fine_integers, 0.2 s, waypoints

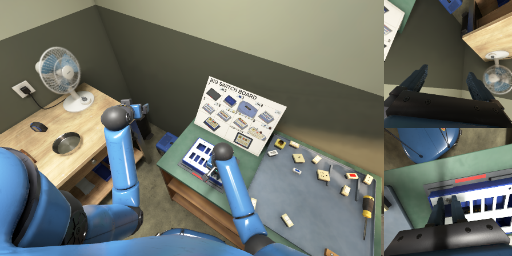R 428 -30 65, 0 0 -100, 37 93 0, 20. L 542 359 319, 75 23 -62, -30 96 0, 94. Base. Camera 102 16 854, 58 13 -80, 21 -98 0
42781,-2993,6500,5838,30837,41,1981,54238,35896,31923,-3346,22219,1632,9400,0,0,0

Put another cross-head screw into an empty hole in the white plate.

42708,-3519,8671,5973,30812,40,2381,54212,35903,31933,-3346,22221,1632,9400,-3,-4,0
